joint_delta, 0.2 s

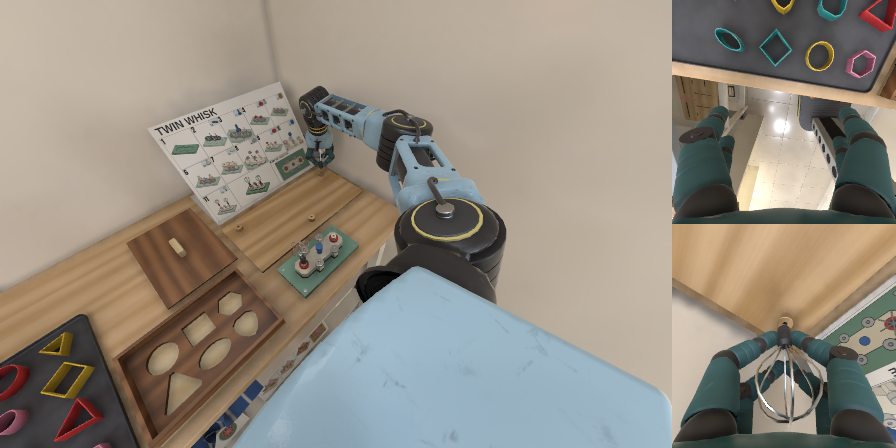R joints 70 64 -70 52 -109 76 138, 527 -616 74, 13 -22 -97, 86 51 0, 9, tips 19 -12 130, 19 13 131, -19 5 130, -19 -5 130. L joints -47 80 55 132 91 -101 125, 328 363 163, 0 0 -100, 0 -100 0, 112, tips 19 66 131, 19 -66 131, -19 -66 131, -19 66 131. Torso joints 748. Base. Head -56 51. Camera 96 -64 563, 35 -53 -77, -83 -56 0

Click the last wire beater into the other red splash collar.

R455621508712556478392491t500516493i500474486m500479487r500521487 L500499500501500500500500 B500500500
